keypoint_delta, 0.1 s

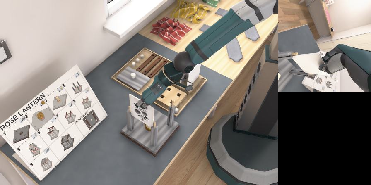R 6 916 701, -40 87 27, -64 -6 -77, 1, tips 15 37 125, 24 53 126, 6 54 125. Base. Camera 1197, -1 77 64, 100 1 0

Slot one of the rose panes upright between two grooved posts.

R501520500497499497503500504t500503499i499498499m500499500 B500500500
